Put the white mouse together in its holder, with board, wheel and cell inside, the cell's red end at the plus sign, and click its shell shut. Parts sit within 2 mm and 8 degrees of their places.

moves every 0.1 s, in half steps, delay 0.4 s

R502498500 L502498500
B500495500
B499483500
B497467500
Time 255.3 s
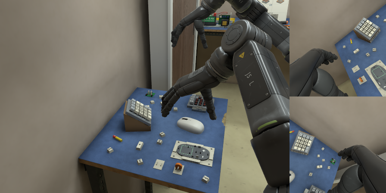C530 R542563451500600500407500536096t515488623i521606624m504606625r487607622l472604602e614545496 L529581368500600500593500464096t515512623i521394624m504394625r487393622l472396602e553563285

B496454500
B496445500
B496443500
B496449500
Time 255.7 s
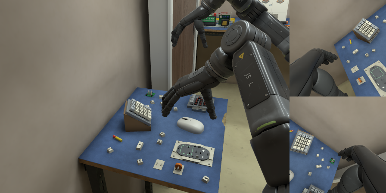C530 R542562453501600501407500536096t515488623i521606624m504606625r487607622l472604602e615545499 L530582370501600501594499465096t515512623i521394624m504394625r487393622l472396602e554563288

R498498489 B496460500
B498476501
hold
hold
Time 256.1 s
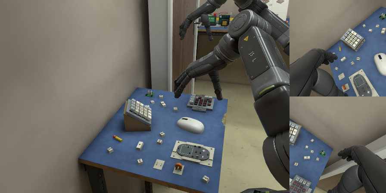C530 R554563477500600499407500536096t515488623i521606624m504606625r487607622l472604602e625545518 L541581393500600499593500464096t515512623i521394624m504394625r487393622l472396602e563562307

hold
hold
hold
hold
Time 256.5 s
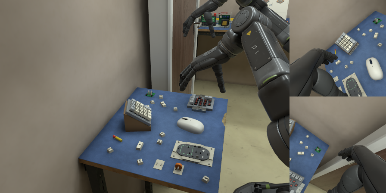C530 R557563484500600500407500536096t515488623i521606624m504606625r487607622l472604602e629545528 L545581400500600500593500464096t515512623i521394624m504394625r487393622l472396602e569563317

hold
hold
hold
hold
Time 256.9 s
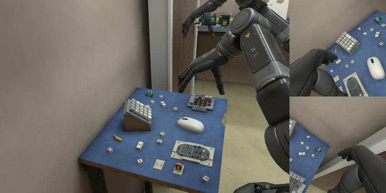C530 R556563483500600500407500536096t515488623i521606624m504606625r487607622l472604602e629545528 L544581399500600500594500465096t515512623i521394624m504394625r487393622l472396602e568563317

Li499500500m500513500r500505501
Li497500500m500539491r500528499l501515506
Li495500500m501556468r501560478l505546502
Li495500500m502546454r502558452l507563477
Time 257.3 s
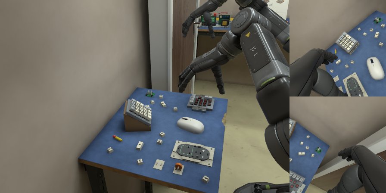C530 R556563483500600500407500536096t515488623i521606624m504606625r487607622l472604602e629545528 L544581399500600500594500465096t515512623i521394624m504394625r487393622l472396602e568563317

Lm502522460r504533448l506547454
Ll503518458
Ll500500480
Ll501500496
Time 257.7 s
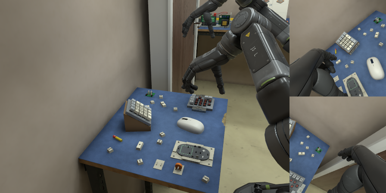C530 R557563483500600500407500536096t515488623i521606624m504606625r487607622l472604602e629545528 L544581399500600500594500465078t515512623i517395624m505444605r486442611l474429608e568563317

Lr500500499l501500498
R503496505 L501498504t500497501i500508502l501500497
R507490517500502500500 L492506523t500492502i500514502
R512484536500504500500 L480516547t500489501i500516501
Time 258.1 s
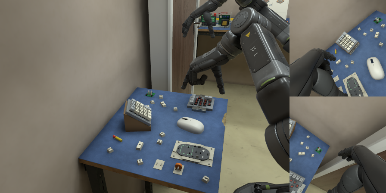C530 R557563483500600500407500536096t515488623i521606624m504606625r487607622l472604602e629545528 L544581399500600500594500465072t515512623i515395624m506456575r490460567l479462562e568563317

R517486559500508500500 L469528576500502500500t500488501i500512500
R518492576500510500500 L460534597t500490500i500510500
R520498578500510502500 L454538610t500490500i500512500
R519500568500510502500 L451540614500502502500t500490500i500512500e459498599
R514504549 L451540614t500490500i500512500
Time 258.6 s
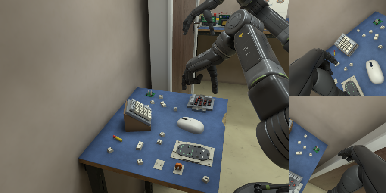C530 R558561487500600500407500537096t515488623i521606624m504606625r487607622l472604602e631545529 L541584405501600500593499464055t515503625i515411626m506456574r490460566l479461560e566562321

R511506534502504500500 L449540611502502502500t500491500i500505500
R505506517 L449542611502502500500t500491500i500506500
L447542613502504500500t500491500
L447542613t500500499
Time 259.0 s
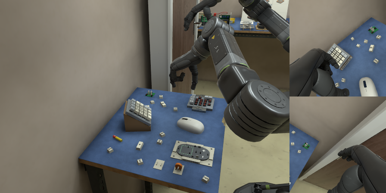C530 R561561502500600499410500544096t515488623i521606624m504606625r487607622l472604602e638548535 L531592427501600499593499463035t515490625i515424626m506456574r490460566l479461560e557562338

L447542613502502502500t501485497i502516496m500500498r500500498l500499499e500518613
L449540613502502502500t500497500i500500499m499500500r500500499l500499500
L450540609t499497500i499497500
L452542606502502502500t499502501m500500501r500500501l500500501
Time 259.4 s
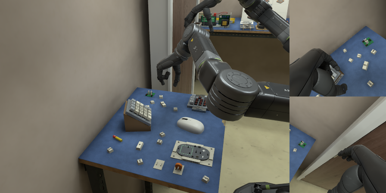C530 R562562506499600500411499545096t515488623i521606624m504606625r487607622l472604602e640550537 L520601450501600499592499461021t515480625i515431626m506456574r490460566l479461560e552565360

L454542596
L461540579
L470542562
L482542536
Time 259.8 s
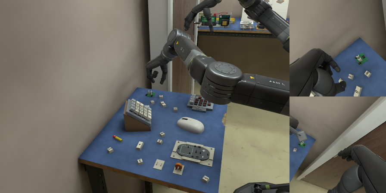C530 R562562506499600500411499545096t515488623i521606624m504606625r487607622l472604602e640550537 L510610473501600499592498460015t515475624i515434625m506456574r490460565l479461559e553570384

L491540517
L496524501502500502500
L500508498
hold
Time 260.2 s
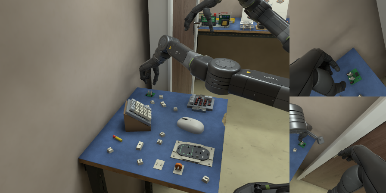C530 R562562506500600500411499545096t515488623i521606624m504606625r487607622l472604602e640550537 L502619489501600499591499460016t515475624i515432625m506456574r490460566l479461560e562576408

hold
hold
hold
R503496496 L503496494
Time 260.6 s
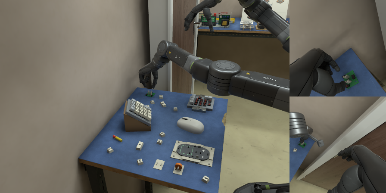C530 R562562506500600500410499545096t515488623i521606624m504606625r487607622l472604602e640550537 L501624490500600500591500459016t515475624i515432625m506456574r490460566l479461560e564579412

R503496494 L503494494
L503494494
R503496496
hold
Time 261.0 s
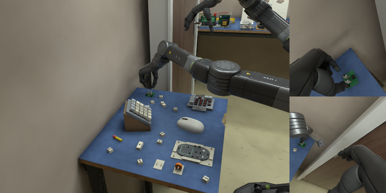C530 R562562506499600500410499545096t515488623i521606624m504606625r487607622l472604602e640550537 L502624491500600500591500459016t515475624i515432625m506456574r490460566l479461560e564579412

hold
L503518496
L500538498
R501498496 L500546498
L500534498
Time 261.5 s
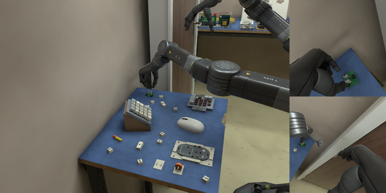C530 R562562506500600500410499545096t515488623i521606624m504606625r487607622l472604602e640550537 L502623490500600500591500459016t515475624i515432625m506456574r490460566l479461560e564579411

L503520496
hold
L503498496
hold
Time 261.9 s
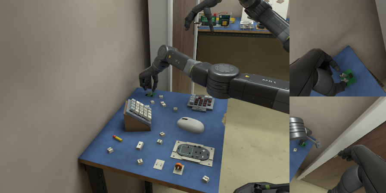C530 R562562506500600500410499545096t515488623i521606624m504606625r487607622l472604602e640550537 L501629490500600500591500460016t515475624i515432625m506456574r490460566l479461560e564583411

hold
Lt500494500i500504500
hold
hold
Lt500495500i500504500
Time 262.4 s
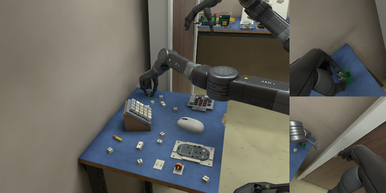C530 R562562506499600500410499545096t515488623i521606624m504606625r487607622l472604602e640550537 L501632490500600500591500459016t515475624i515432625m506456574r490460566l479461560e564584411

Lt500496500
Lt500500499i500499500
Lt500496499i500503499m500500499r500500499l500500499
Lt500492497i501508497m500500497r500500497l501500497
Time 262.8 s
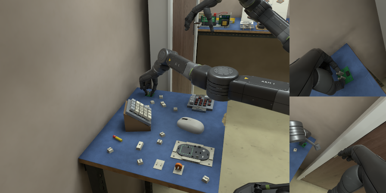C530 R562562506500600500410499545096t515488623i521606624m504606625r487607622l472604602e640550537 L501632490500600500591500459008t515469624i515436625m506456574r490460566l479461560e564584411

Lt501492498i501508498
Lt501492498m500500497r500500497l501499497
Lm500500497r500500497l501500498
Lm500500497l500500498
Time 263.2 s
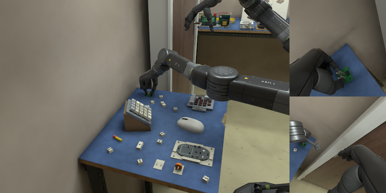C530 R562562506500600500410499545096t515488623i521606624m504606625r487607622l472604602e640550537 L501632490500600500591500459006t515467624i515437625m506456574r490460566l478461559e564584411

Lm500500497r500500497l500500498
L503492496
L503472492m500500497r500499497l500499498
L505450483502502500500e484470477
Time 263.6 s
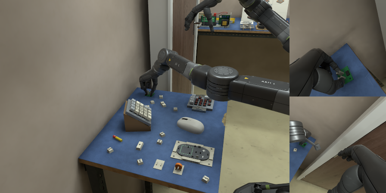C530 R562562506500600500410499545096t515488623i521606624m504606625r487607622l472604602e640550537 L502632490500600500591500459005t515467624i515438625m506456570r490460562l479460556e564584411

L513444460502510500500m500500497r500499498l500499498
L520456430500518500500
L526474405500528498500m500499497r500499498l500499498
L532484390500540498500
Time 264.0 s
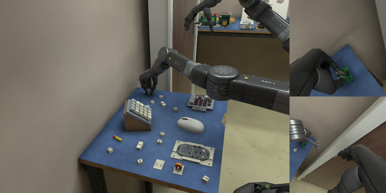C530 R562562506500600500410500545096t515488623i521606624m504606625r487607622l472604602e640550537 L502629490500600500591500459005t515466624i515438625m507456566r490459559l479460553e563583410

L536492378500550500500e467506343
L539496373500558500500r499499499e484510339
L539498373500560498500
L539498377498562498500
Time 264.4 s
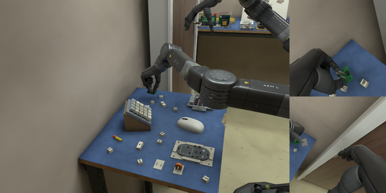C530 R562562505499600500410499545096t515488623i521606624m504606625r487607622l472604602e640550537 L506622476500600500585500447005t515466624i515438625m507455563r490458556l478458551e554578391

L536500382498560498500
L533498388500558500500
L532498390500558498500
L532498390500558498500
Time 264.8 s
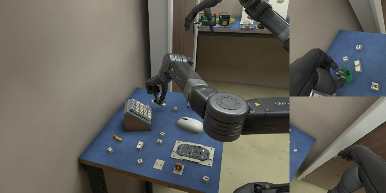C530 R562562505499600500410499545096t515488623i521606624m504606625r487607622l472604602e640550537 L513621451500600500558500418006t515466624i515438625m507455562r490457556l478458551e550580359

L533498386500558498500
L534498380500556500500e537508425
L536500382500554500500e540504430
L535502388500548500500
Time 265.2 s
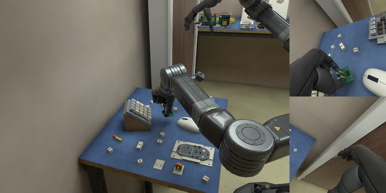C530 R562562505500600500410499545096t515488623i521606624m504606625r487607622l472604602e640550537 L520621428500600500521500402006t515466624i515438625m507455562r490457555l478458551e554585337

L530504402498540498500
L524512417498530498500
L515520444500520500500
L510530465
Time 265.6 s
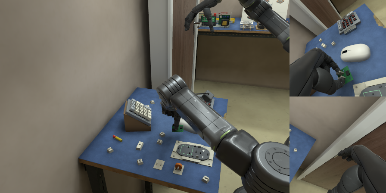C530 R562562505500600500410500545096t515488623i521606624m504606625r487607622l472604602e640550537 L527622405499600501484500401006t515466624i515438625m507455562r490457555l478458551e562587321

L506520487
L503508496498500500500
hold
hold
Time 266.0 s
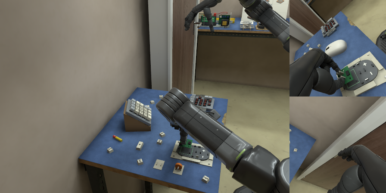C530 R562562505500600500410499545096t515488623i521606624m504606625r487607622l472604602e640550537 L531625390500600501466501406006t515466624i515438625m507455562r490457555l478458551e569589312

hold
hold
hold
L504498503
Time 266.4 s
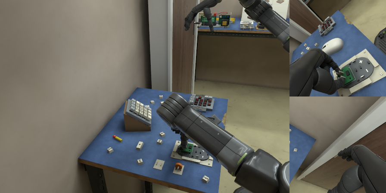C530 R562562505500600500410499545096t515488623i521606624m504606625r487607622l472604602e640550537 L531627389500600500465500406006t515466624i515438625m507455562r490457555l478458551e570590311

hold
L502498502
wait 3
L504498501
L506502499502498502500
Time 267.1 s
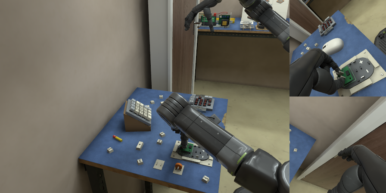C530 R562562505500600500410499545096t515488623i521606624m504606625r487607622l472604602e640550537 L531627389500600500465500406006t515466624i515438625m507455562r490457555l478458551e570590311

L506506499502496502500
L504508499
L502508500
L502508500
L502506500
L502506500
